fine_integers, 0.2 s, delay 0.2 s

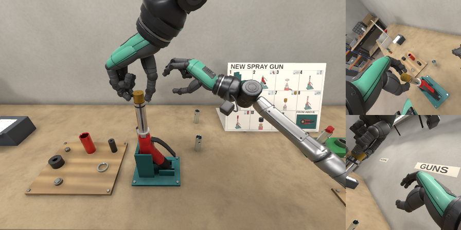R 647 3 1011, 42 76 -49, 25 43 87, 45, tips 15 17 124, 23 77 125, 6 77 125, -10 40 66, -22 39 59. L 507 79 1041, 0 0 -100, -29 -96 0, 30, tips 15 -24 124, 24 -69 125, 6 -69 125, -10 -40 66, -21 -39 60. Base. Head 0 22. Camera 201 0 1208, 81 0 -59, 0 -100 0
64708,287,101125,6398,24418,14285,4520,1518,1682,12392,2337,7710,12510,605,7693,12500,-1019,4003,6573,-2166,3928,5935,50726,7923,104083,31042,-4538,-11,2996,1477,-2436,12394,2381,-6932,12545,580,-6934,12496,-976,-4030,6588,-2099,-3934,5972,0,0,0,4,3884

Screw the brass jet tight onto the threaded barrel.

64747,292,101121,6398,24420,14282,4556,1529,1652,12396,2385,7703,12520,602,7731,12511,-1027,4001,6631,-2068,3883,5961,50783,7846,103982,31309,1767,-27,1876,1489,-2963,12394,2382,-6109,12550,656,-6290,12499,-981,-4010,6602,-2161,-3921,5925,1,3,0,3,3883
